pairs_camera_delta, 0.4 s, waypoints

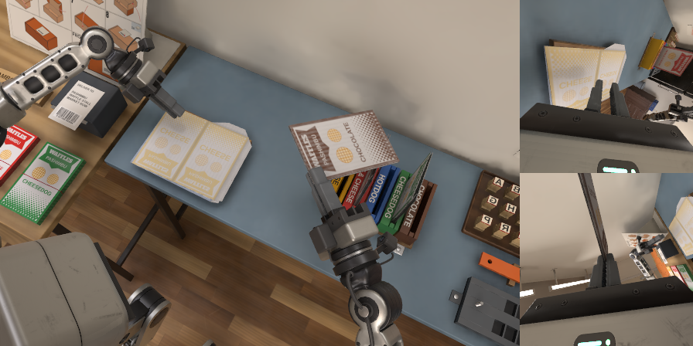R 89 6 674, -36 -88 32, -28 43 86, 4. L -186 -137 949, 66 59 48, 60 -2 -80, 15. Base. Camera 906, 0 -41 -91

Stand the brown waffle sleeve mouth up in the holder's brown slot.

R: position x=+98 y=-4 z=-38 rotation rx=+1.8 ry=-12.4 rz=+21.6 grip=-4 | L: position x=+26 y=-14 z=+14 rotation rx=+0.7 ry=-1.3 rz=+0.6 | base forward=+0 left=+0 turn_left=+0.0
